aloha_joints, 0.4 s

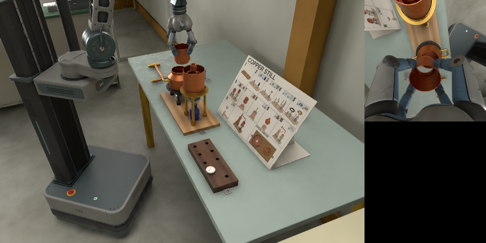R joints 13 -55 8 108 1 64 -118, 484 194 990, 1 0 -100, -93 36 -1, 65, tips 0 -42 157, 41 0 157, 0 42 157, -42 0 157. Torso joints 578. Base. Camera 889 -1000 1534, -27 75 -60, 95 30 -4
[0.223, -0.953, 0.144, 1.879, 0.013, 1.109, -2.053, 0.40, 0.000, -0.042, 0.157, 0.041, 0.000, 0.157, 0.000, 0.042, 0.157, -0.042, 0.000, 0.157, 0.578, 0.000, 0.000, 0.000]

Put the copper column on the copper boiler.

[0.250, -0.984, 0.132, 1.974, 0.006, 1.034, -2.043, 0.31, 0.000, -0.028, 0.153, 0.018, 0.000, 0.149, 0.000, 0.017, 0.149, -0.017, 0.000, 0.149, 0.579, 0.000, 0.000, 0.000]
